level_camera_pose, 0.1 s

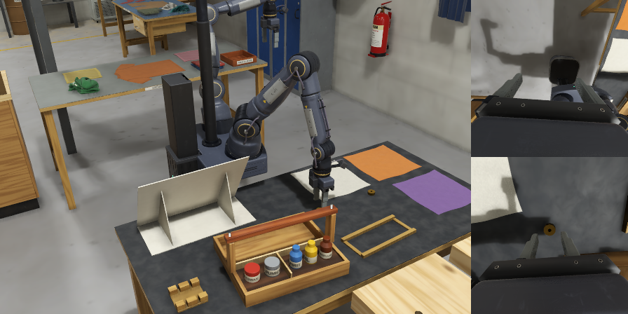R 286 1005 1469, 0 100 0, 36 0 -93, 46. L 145 577 2229, 0 100 0, 40 0 -92, 110. Base. Camera 1060, -2 48 88, 100 4 0
R572751617500600500536500407046 L536644807500600500540500408110 B500500500

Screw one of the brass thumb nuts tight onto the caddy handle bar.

R572754617500600500536500407046
